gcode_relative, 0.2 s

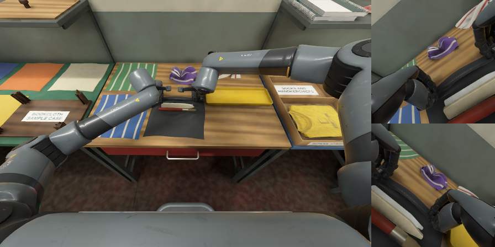R 623 -48 797, 0 3 -100, 100 1 0, 0, tips 18 45 121, 24 58 125, 6 56 123, -13 53 121. L 633 128 796, 2 -4 -100, -100 0 -2, 0, tips 17 -44 121, 24 -57 124, 6 -55 123, -13 -52 121. Base. Head 0 55. Camera 122 0 1303, 57 0 -82, 0 -100 0

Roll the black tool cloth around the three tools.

T1 G91 G1 X-1.3 Y0.0 Z4.7 A0.0 B-1.8 C0.0 S0.0
T1 M100 (index) -0.1 -1.6 -0.3
T1 M100 (middle) 0.0 -1.3 -0.3
T1 M100 (ring) 0.1 -0.9 0.0
T2 G91 G1 X-2.7 Y0.0 Z6.0 A0.0 B-1.3 C0.0 S0.0
